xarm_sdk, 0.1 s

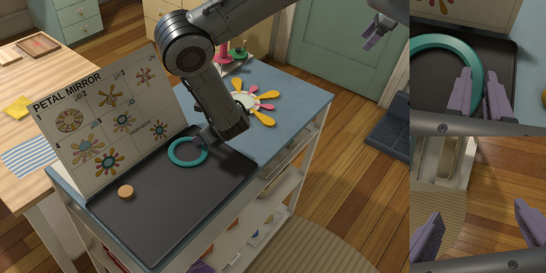R 404 -342 136, 22 29 -93, 74 -67 -3, 94. L 279 437 26, 57 25 -78, 40 -92 0, 20. Base. Camera -431 747 813, 64 -30 -71, -42 -91 0
right.set_servo_cartesian([403.7, -342.2, 135.8, -178.0, -21.4, 47.4])
right.set_gripper_position(850)
left.set_servo_cartesian([279.4, 436.8, 26.3, -179.9, -38.6, 23.5])
left.set_gripper_position(177)
base.move(0.0, 0.0, 0.0)

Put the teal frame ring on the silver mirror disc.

right.set_servo_cartesian([403.8, -342.4, 135.9, -178.0, -21.4, 47.4])
left.set_servo_cartesian([279.9, 435.5, 36.3, -179.8, -38.6, 23.5])
left.set_gripper_position(107)
base.move(0.0, -0.2, 0.0)
